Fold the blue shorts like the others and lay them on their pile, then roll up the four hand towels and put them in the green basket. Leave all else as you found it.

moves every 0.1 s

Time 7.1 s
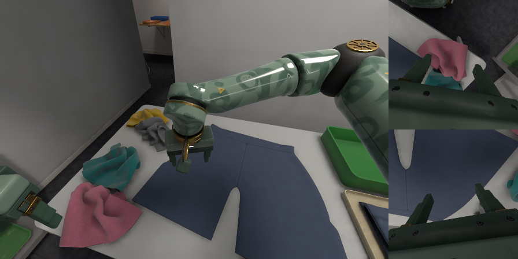C542 R501593317500599517401502487083e572527314 L428582271500600499400500496083e372551232 E485542

R520508545507506500494 L523506524500509499494e512498531
R519508544507506501500 L522507523501509499500e513497528
R518508543508505501494 L522507522501509499494e514501526
R517509542508505500500 L521508521501509499500
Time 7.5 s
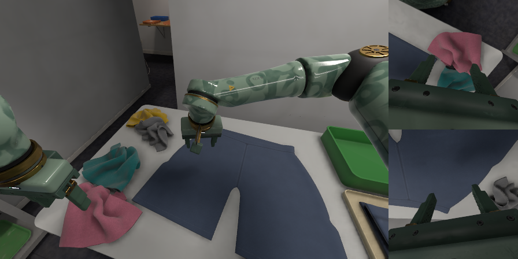C542 R509597336501596527400502496071e579529313 L438585281500600499400500510071e378550246 E485542

R516510542508506500494 L520509521501509499494
R515511540508505500500 L518511520501509499500
R515511539508505500494 L518511519501509500494
R514511538508505500500 L517512519501509500500
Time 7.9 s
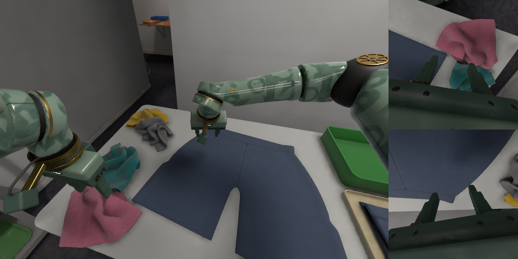C542 R516601354504593537400502504059e581532313 L446589290500600499403500523059e386554255 E485542

R513512537508506500494 L515512518501509499494
R512512536507506501500 L514513517500509499500e517520513
R511512535507505501496 L513514517500509500496
R511513535507504500500 L513516516501507500500
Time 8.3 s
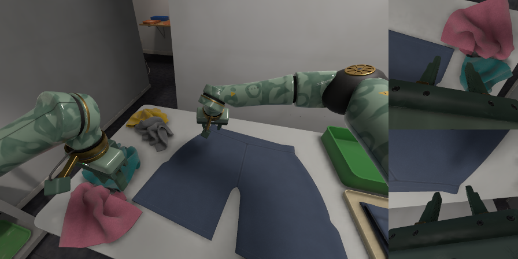C542 R522606370507589545401501513049e580537313 L452595297500600499407500536049e393561261 E485542

R509514533505503500500 L512519515501505500500
R507517531 L510528514
R506521530 L509537514e520536497
R505524528 L509545512e522544492
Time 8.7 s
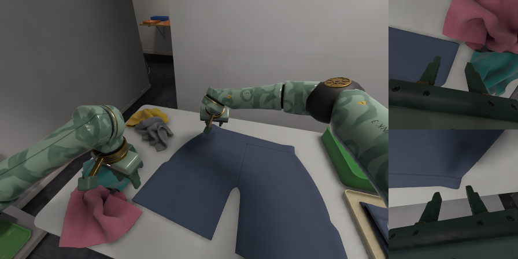C542 R526614384509587548401501516049e575544314 L457607304500600499409500541049e401572263 E485542

R504524526501500501497 L508548510501500500497e523544488
R503521520 L506540507e520535488
R501514513 L503528505
R499507506 L501515502
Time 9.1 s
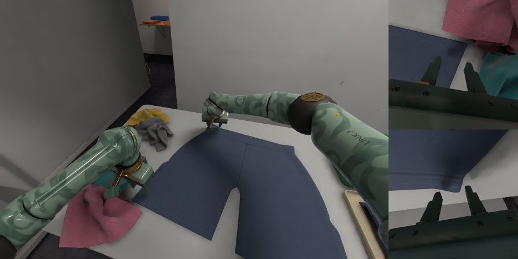C542 R528623393508587549401500516046e568552315 L460623308500600500409500541046e409587259 E485542

hold
hold
hold
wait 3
R500499499
